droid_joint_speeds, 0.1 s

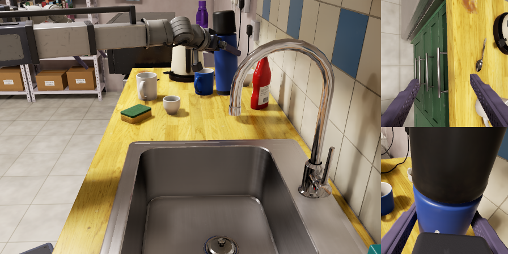R joints 12 112 112 45 -36 -59, 871 -238 1137, 88 24 -41, 31 -94 12, 73. L joints 13 9 14 7 -56 -128, 596 277 1038, 56 4 -83, 77 -40 51, 80. Torso joints 746. Camera 158 -1110 1405, 49 75 -43, 84 -55 0

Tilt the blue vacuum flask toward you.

[0.11, -0.047, -0.047, 0.31, -0.27, -1.01, 0.21, -0.20, 0.025, 0.024, 0.59, -0.08, -0.44, 0.00, -0.015]
